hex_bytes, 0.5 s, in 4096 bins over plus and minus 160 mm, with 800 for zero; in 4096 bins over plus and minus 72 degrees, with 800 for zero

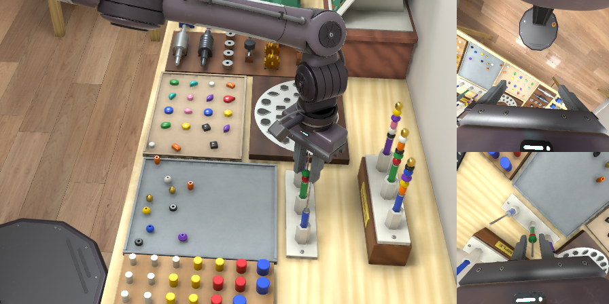R 158 807 798, 0 100 0, -71 0 71, 25. L -278 509 1105, 0 100 0, -42 0 91, 110. Base. Camera 922, 1 69 72, 100 -2 0

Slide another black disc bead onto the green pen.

85F866517800800800C51800800800800800800000800800800
